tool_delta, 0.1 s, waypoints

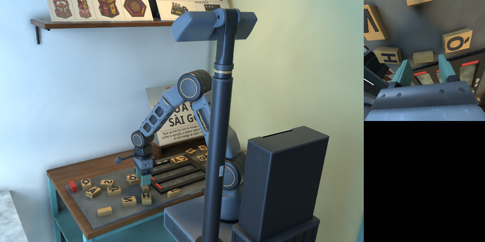R -136 723 1227, 0 100 1, -42 -1 91, 60. Base. Camera 790, 1 35 94, 100 -4 0

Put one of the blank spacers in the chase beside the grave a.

R507497502500501500500 B500500500
